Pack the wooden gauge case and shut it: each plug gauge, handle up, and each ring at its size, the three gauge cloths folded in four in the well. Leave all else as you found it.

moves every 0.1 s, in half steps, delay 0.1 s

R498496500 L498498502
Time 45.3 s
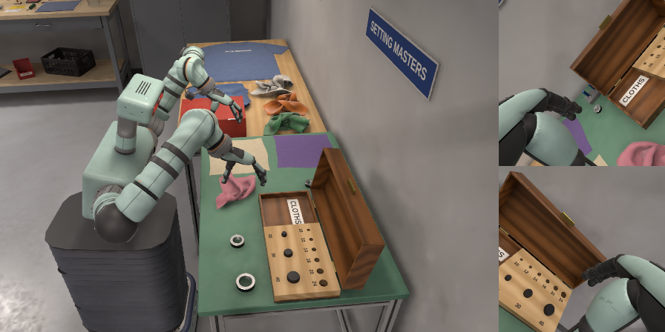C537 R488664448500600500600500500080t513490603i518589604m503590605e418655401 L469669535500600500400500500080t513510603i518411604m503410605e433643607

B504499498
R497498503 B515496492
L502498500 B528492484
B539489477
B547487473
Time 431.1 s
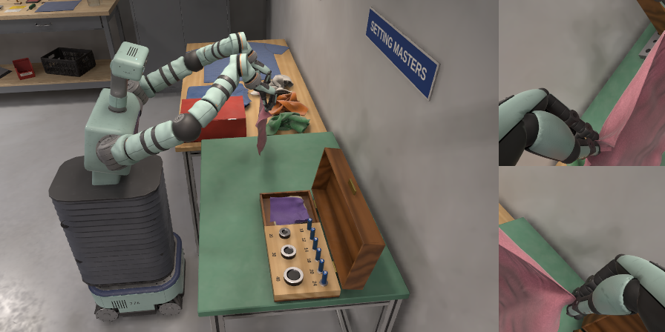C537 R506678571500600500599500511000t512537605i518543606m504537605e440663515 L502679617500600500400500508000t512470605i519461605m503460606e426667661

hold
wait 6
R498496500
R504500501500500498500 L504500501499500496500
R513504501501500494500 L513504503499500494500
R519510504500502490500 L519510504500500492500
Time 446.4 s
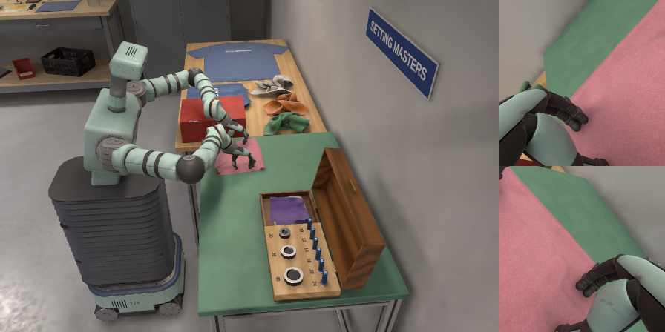C537 R481748575501600500598499521043t512511604i518567605m504567605e443692497 L474748620501600500402501482043t512489604i518433605m504433605e422697685

Ri500495500m500495500 Lt500495500i500505500m500504500
Rt501504500i500495500m500496500 L500506500m500504500
Rt501504500i500495500m500496500 Lt500496500i500504500m500504500
Ri500495500m500496500 Lt500495500i500504500m500504500
Rt500504500i500495500m500496500 Li500504500m500504500
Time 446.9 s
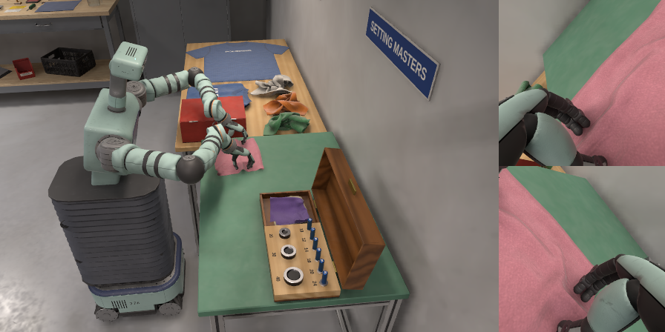C537 R481748575501600500598499521033t512515604i518561605m504560605e443692497 L474748620500600500402500482035t512486604i518438605m504439605e422697685

Rt500504500i500495500m500496500 L500504500i500504500m500504500
Ri500494500m500496500 Lt501495500i500504500m500504500
Rt500504500i500494500m500496500 Li500504500m500504500
Rt500504500i500494500m500496500 L498506500t501495500i500504500m500504500
Rt500504500i500494500m500496500 Li500504500m500504500
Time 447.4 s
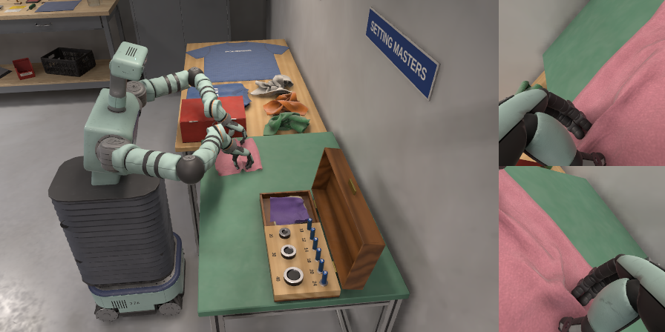C537 R481748575501600500598499521022t512519604i518553606m504554605e442692497 L474748620500600500402500482025t512482604i518445605m504445605e422697685

Rt500504500i500494500m500496500 Lt501495500i500504500m500504500
Rt500504500i500494500m500496500 Li500504500m500504500
Rt500505500i500494500m500496500 Lt500495500i500504500m500504500
Rt500505500i500494499m500496500 L500504502t500495500i500504500m500504500
Rt500505500i500494499m500496500 Lt500494500i500504500m500504500
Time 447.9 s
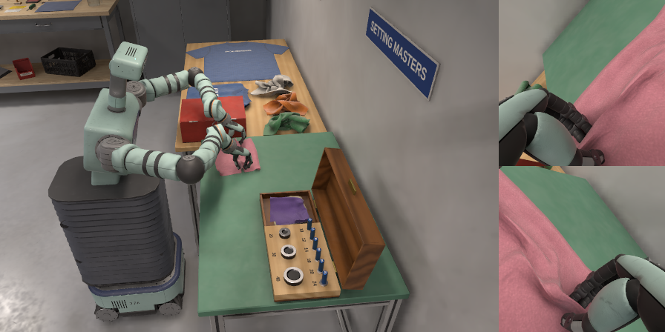C537 R481748575501600500598499521009t512525604i518545606m504548605e442692497 L474748620500600500402500482016t512479604i518450605m504451605e422697685

Rt500505500i500495499m500495500 L500506500t500494500i500504500m500504500
Rt501505500i500496499m500495500 Lt500494500i500504500m500504500
Rt501505500m500495500 Lt501494500i500505500m500504500
Rt501505500m500495500 Lt501494500i500505500m500504500
Rt501503499m500500499 L500506502t501494500i500505499m500505500
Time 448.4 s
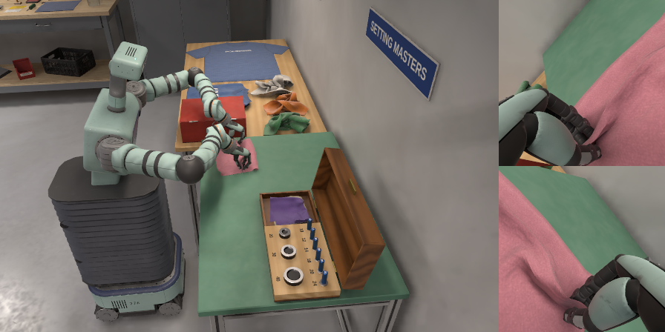C537 R481748575501600500598499521000t512529605i518541605m504541605e442692497 L474748620500600500402500482003t512473605i518456606m504457605e422697685

Rt501507498i499494498m500499499 Lt501494500i500505499m500505500
Rt501512496i499491496m500498498 Lt501495499i499503499m500501499
Rt501513496m500497499 Lt501490497i499505498m500503498
Lt501486495i499508497m500504497
Lm500505498
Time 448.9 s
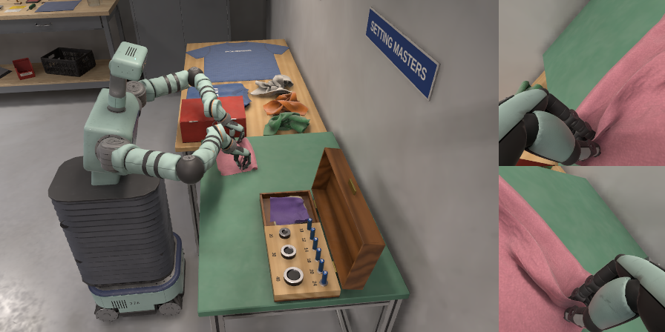C537 R481748575501600500598499521000t512530604i519540605m504540604e443692497 L474748620500600500402500482000t512471605i518459605m504459605e422697685

hold
Li498507497
R500506500
hold
hold
hold
Lt502487496
R500504500
hold
hold
R500506500
hold
hold
hold
L500508502
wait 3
L498506500
hold
hold
R498504498
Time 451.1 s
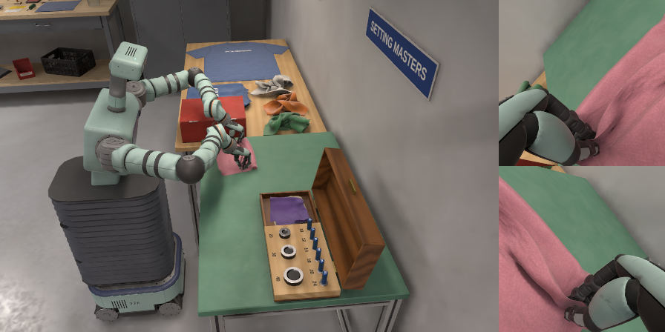C537 R481748575501600500598499521000t512531604i520540605m504540605e443692497 L474748620500600500402500482000t512470605i518460605m503460605e422697685

L500508502
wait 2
R500504500
hold
R502498500 L500500502
R504490501 L502492502
R507476503 L506478501
R504464501500500500500 L506466501
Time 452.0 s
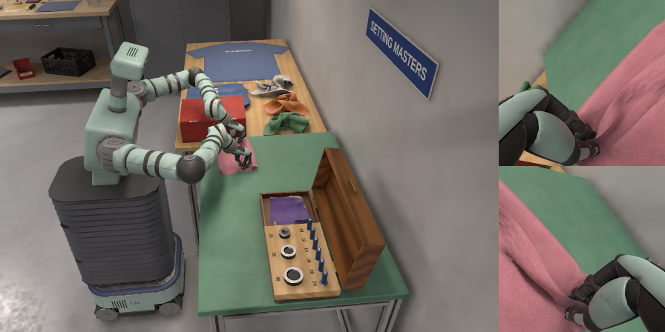C537 R483746575500600500598500521000t512531604i520540605m504540605e442691497 L475746620500600500402500482000t512470605i518460605m503460605e422696685

R506458501 L509458502
R511458502 L513456501500502500500
R517458502 L517458502
R519458502498502500500 L519456502
R519458502 L519458502500502500500
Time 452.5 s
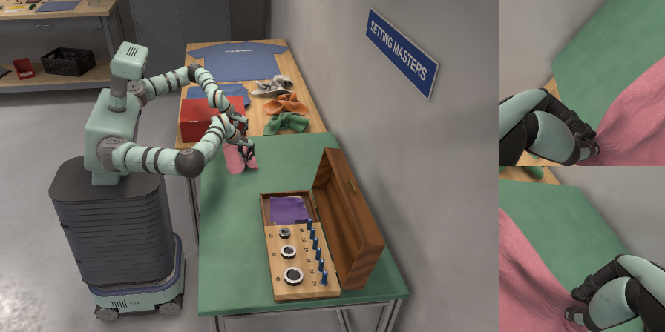C537 R487735575500600500598500520000t512531604i520540605m504540605e442685499 L480735621500600500401500483000t512470605i518460605m503460605e422690684

R519460502500502500500 L521460501
R520460499 L523460501502502498500
R522462499500502500500 L525460501
R525462501 L527464502
R525464502 L529464502500502500500
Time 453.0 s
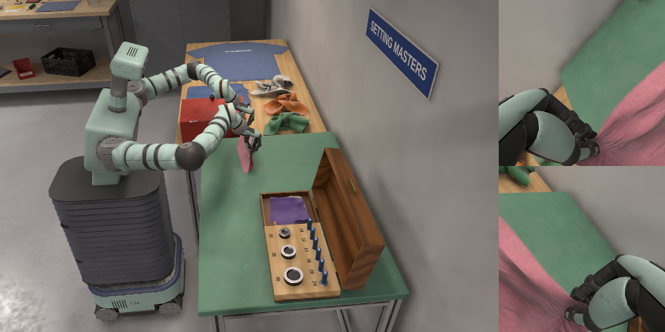C537 R493724576499600500598501519000t512531604i520540605m504540605e442681501 L487724621500600500401500485000t512470605i518460605m503460605e423686681

R525464502500502498500 L529464502
R527462500 L529464502
R525466501500502500500 L527466500500502498500
R523468501 L525468501
R518472500502502498500 L519474502
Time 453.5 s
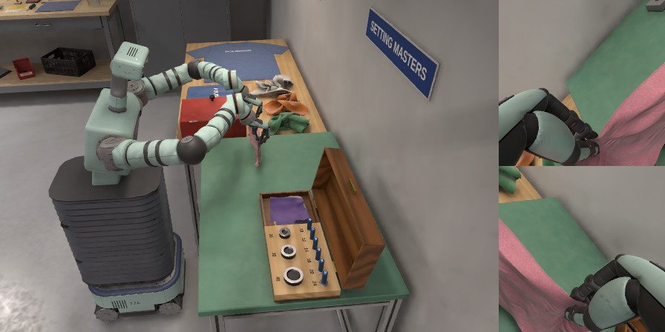C537 R501715576499600500599501517000t512531604i520540605m504540605e443678506 L495715622500600500401500487000t512470605i518460605m503460605e425683677

R513480501 L515480501
R506488501 L508486500
hold
L496498499500502500500
hold
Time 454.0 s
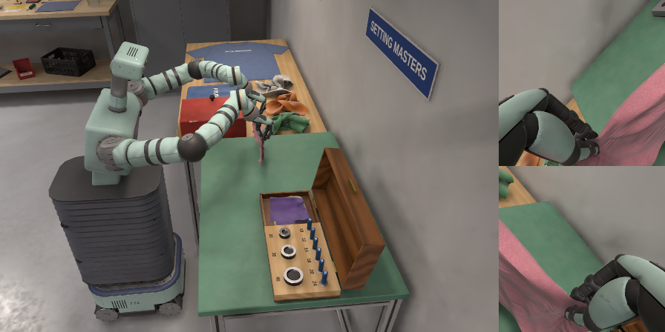C537 R503713576500600500599500516000t512531604i520540605m504540605e443678507 L498713622500600500401500487000t512470605i518460605m503460605e426683675

hold
hold
hold
hold
hold
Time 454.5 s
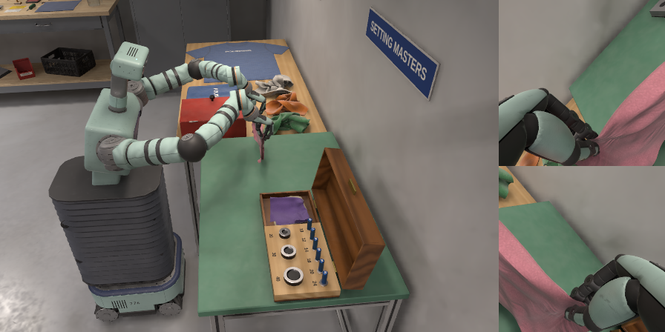C537 R503713576500600500599500516000t512531604i520540605m504540605e443678507 L498713622500600500401500487000t512470605i518460605m503460605e426683675

hold
hold
hold
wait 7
R489496498 L489498498
R481498498 L481498498
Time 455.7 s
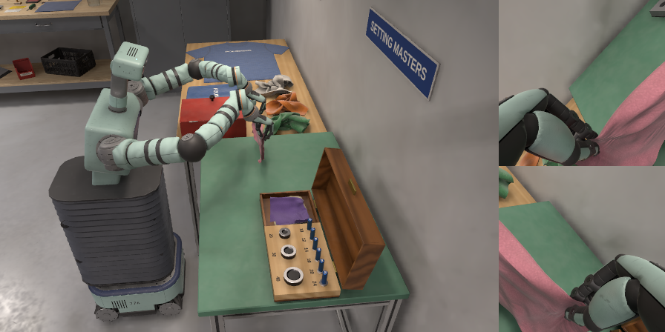C537 R503713576500600500599500516000t512531604i520540605m504540605e443677507 L497713622500600500401500487000t512470605i518460605m503460605e426683675

R473500498 L475500498
R466500495 L469500497
R462500494 L462500496500502500500
R460502495 L458502495
R458502495 L458502495500502502500
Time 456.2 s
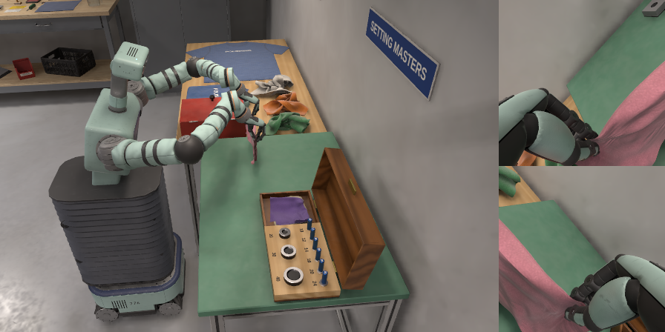C537 R494714575501600500599499516000t512531604i520540605m504540605e441676502 L488714621501600500401501488000t512470605i518460605m503460605e423682680

R458502497 L458502495500502502500
R460502495 L458502495
R460504495498500502500 L462502496500502500500
R467504497 L469504497
R477506499 L475508498
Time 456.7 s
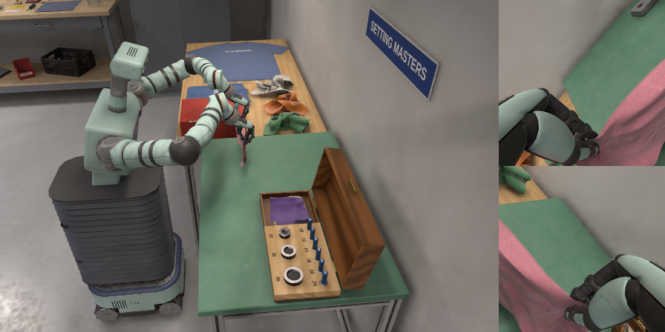C537 R484715574500600500599500516000t512531604i520540605m504540605e439674498 L478716619501600500401501490000t512470605i518460605m503460605e420680684

R487510499500500502500 L487510499500502502500
R498514498501500504500 L498512498499502504500
R508516500499500504500 L508514500499500504500
R517516502 L519516502501500504500
R526518504498500502500 L526520504501500504500
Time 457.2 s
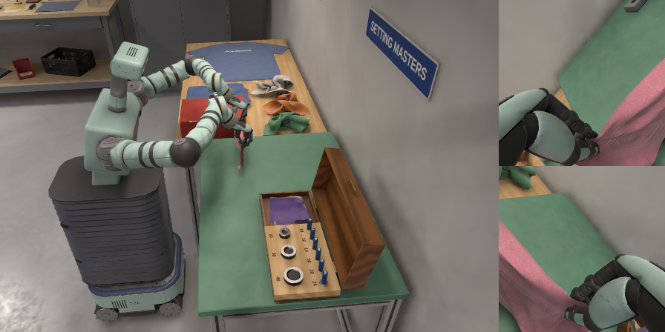C537 R485720574497600499599503516000t512531604i520540605m504540605e440677498 L479720619498600500400498491000t512470605i518460605m503460605e421683683

R530520504499500504500 L528522504498500502500
R530522504 L530520504498500502500
R530522504500500502500 L530520504500500502500
R530522504501500504500 L529522502500500502500
R530520504 L530522504499500504500
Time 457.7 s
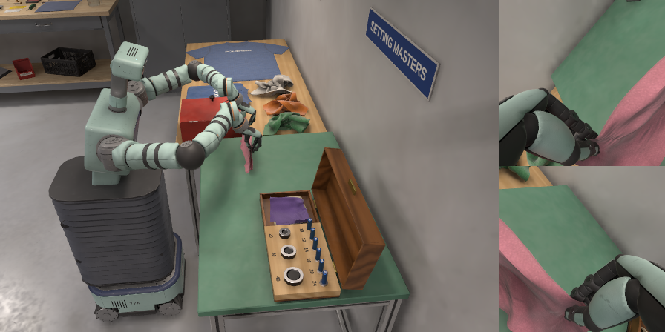C537 R493727575493600499598507516000t512531604i520540605m504540605e443682502 L488727620494600500401494491000t512470605i518460605m503460605e424688680

R530522504500500502500 L530522504
R530522504498500502500 L530522504500500502500
R528522504498500502500 L528522504500500502500
R527522502498500502500 L528522504498500502500
R530520504500500502500 L530522504498500502500
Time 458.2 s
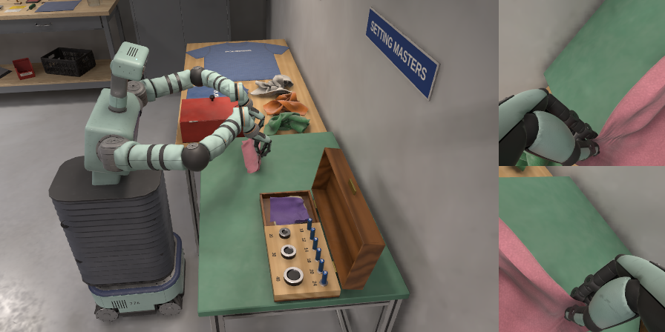C537 R502734576490599498598511516000t512531604i520540605m504540605e446688508 L497734622490599499401490491000t512470605i518460605m503460605e427693676

R530520504501500504500 L530520504500500502500
R529522502 L530520504500500502500
R530522504498500502500 L530522504498500502500
R530520504498500502500 L530522504501500504500
R530520504500500502500 L530518504501500504500
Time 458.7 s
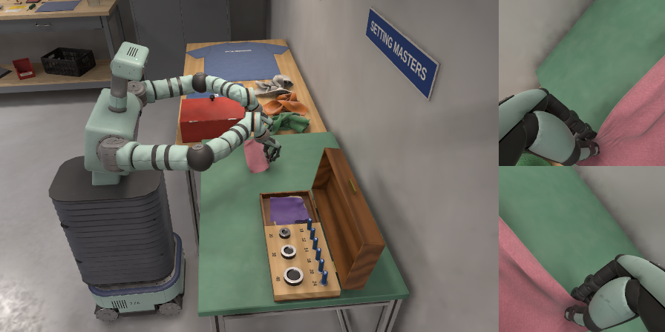C537 R511741577486599497598515516000t512531604i520540605m504540605e448693515 L506741623486599499401486491000t512470605i518460605m503460605e430698669

R527518502500500502500 L527516502
R523514503498500502500 L523514503498500502500
R519510504498500502500 L519510502
R513506503500500502500 L513506501500500500500
R504502501 L504502501
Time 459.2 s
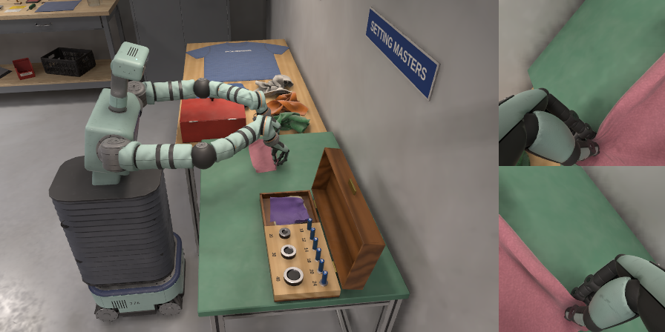C537 R518745578482598497597518516000t512531604i520540605m504540605e449697524 L513746624483599498402483491000t512470605i518460605m503460605e433701661

hold
hold
L498496500
R498496498 L498496500
hold
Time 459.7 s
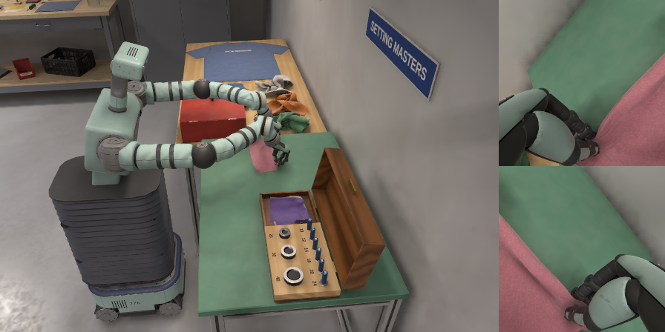C537 R518746578482598497597518516000t512531604i520540605m504540605e449697524 L513746624483599498402483491000t512470605i518460605m503460605e433701661

hold
hold
L494496501
R494496499
hold
L496496499
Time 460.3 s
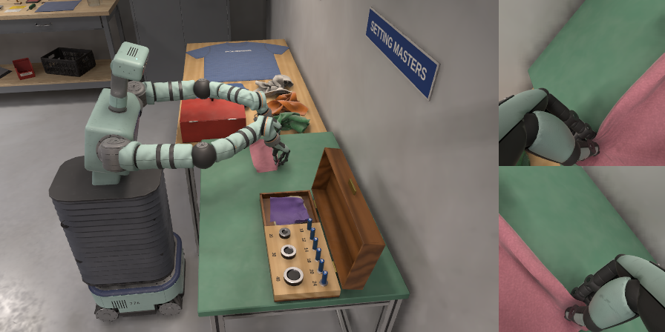C537 R518746578482598497597518516000t512531604i520540605m504540605e449697524 L513746624483599498402483491000t512470605i518460605m503460605e433701662

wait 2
Rt501509497i497494498m500499499 Lt502489497i499505498m500502499
Rt501502499i498502500m500506500 Lt501496498i500494501m500494500
Rt501494500i499512501m500511500 Lt501505499i500487501m500487500
Rt501491500i500516501m500514501 Lt501508500i500487500m500484500
Rt501490501i499516501m500512501 Lt501510500i499486499m500488500
Rt500494500i499509499 Li500491499
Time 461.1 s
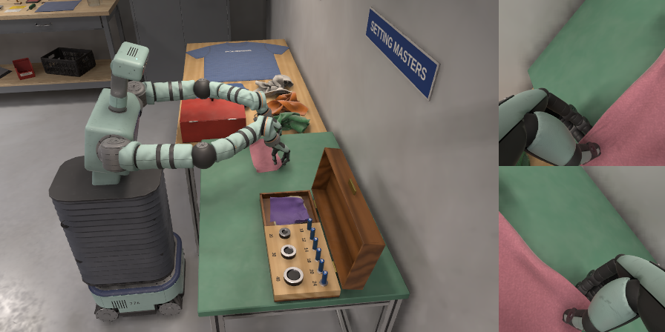C537 R518746578482598497597518516017t513524604i518554606m504554605e449697524 L513746624483599498402483491016t513475604i518448605m503446605e433701662

Ri500503499m500503500 Lt500503500i500495500
hold
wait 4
R500496500500500498500 L500496500
R506494501501500494500 L504494501501500496500
R511490502502500489500 L511490502502500489500
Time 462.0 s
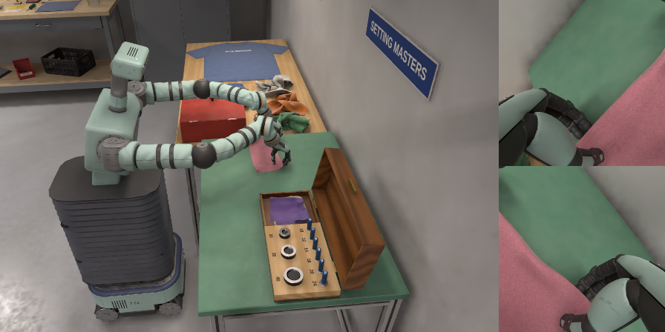C537 R519745578483599497597517516022t513522604i518557605m504556605e449697524 L513746624484599498402484491022t513479604i518443605m503444605e433701661

R515488501501500487500 L517488502501500485500
R521486501503500485500 L521486503500500484500
R525484502504500483500 L523484503502500483500
R521480501502500481500 L521478503502500481500
R516474500502500481500 L517472504500500482500
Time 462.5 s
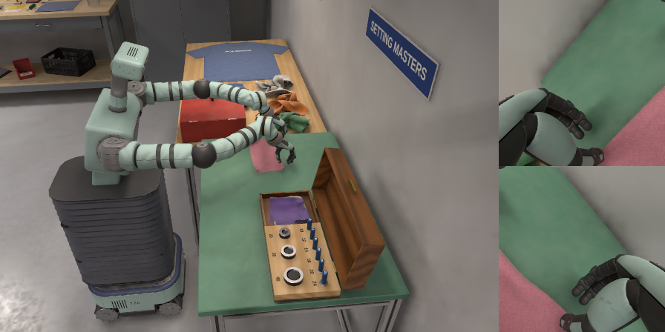C537 R526743579497600500599503517022t513522604i518557605m504557605e449697524 L520743624498600500400498491022t513479604i518443605m503444605e433700661

R508466500503498487500e500486502 L508466506501500487500
R500462500501494494500 L499462504501502494500
R492462500500492498500 L491462506500504498500
R485462499500492500500 L485462507500506500500
R482462500500492500500 L481462506500506500500
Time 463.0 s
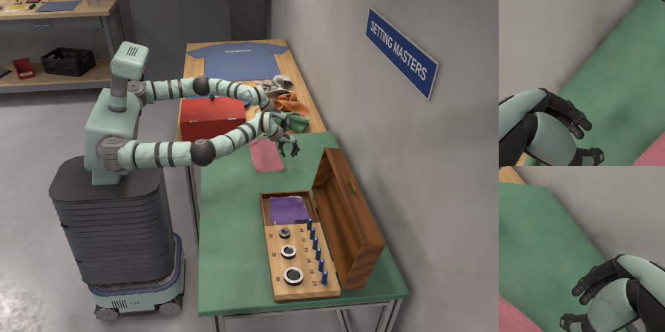C537 R527734579505600501598495521022t513522604i518557605m504557605e448692521 L522734626506600500400506493022t513479604i518443605m503444605e432696664

R478466501500490500500 L476466510500504500500
R472472502500488502500 L470470511500504502500
R465480508501486504500 L466476512499506504500
R463484508499486504500 L464480514499506504500
R461488509498484502500 L462484515501504504500
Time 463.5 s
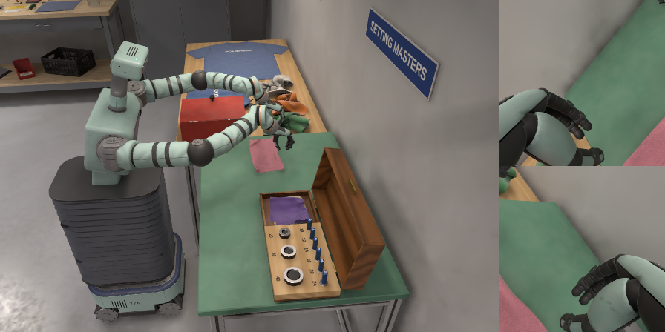C537 R521727580504600501595496531022t513522604i518557605m504557605e447689516 L515727629505600500400505498022t513479604i518443605m503444605e429694671

R459488511498484502500 L462484513501504504500
R459490509499484504500 L462484513499504504500e484488528
R461490509499486504500 L462486515499504504500
R465490510501486504500 L466486512501504504500
R471490507500488502500 L472486511500504502500
